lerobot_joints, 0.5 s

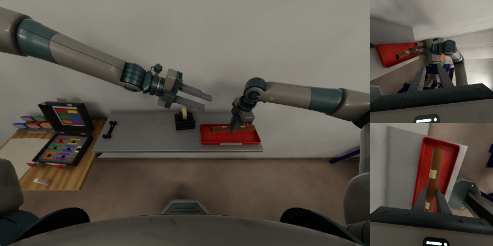R joints 81 52 -92 118 -101 83 -28, 531 -263 963, 3 1 -100, -100 -8 -3, 27. L joints 118 33 -127 126 60 8 -55, 484 -77 1193, 1 -92 -40, -1 -40 92, 38. Torso joints 794. Base. Head 0 52. Camera 133 -1 1512, 62 0 -79, 0 -100 0
{"right_j1.pos": 80.8, "right_j2.pos": 52.4, "right_j3.pos": -92.0, "right_j4.pos": 118.0, "right_j5.pos": -100.8, "right_j6.pos": 83.0, "right_j7.pos": -28.3, "right_grip.pos": 21, "left_j1.pos": 117.6, "left_j2.pos": 32.6, "left_j3.pos": -127.4, "left_j4.pos": 126.1, "left_j5.pos": 59.7, "left_j6.pos": 8.4, "left_j7.pos": -55.4, "left_grip.pos": 30, "t1.pos": 794.0, "forward.pos": 0.0, "left.pos": 0.0, "turn_left.pos": 0.0, "pan.pos": 0.0, "tilt.pos": 51.6}

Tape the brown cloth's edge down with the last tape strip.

{"right_j1.pos": 79.7, "right_j2.pos": 51.6, "right_j3.pos": -92.2, "right_j4.pos": 116.5, "right_j5.pos": -100.7, "right_j6.pos": 83.2, "right_j7.pos": -25.0, "right_grip.pos": 0, "left_j1.pos": 117.6, "left_j2.pos": 32.6, "left_j3.pos": -127.4, "left_j4.pos": 126.1, "left_j5.pos": 59.7, "left_j6.pos": 8.4, "left_j7.pos": -55.4, "left_grip.pos": 30, "t1.pos": 794.2, "forward.pos": 0.0, "left.pos": -0.1, "turn_left.pos": 0.0, "pan.pos": 0.0, "tilt.pos": 51.6}
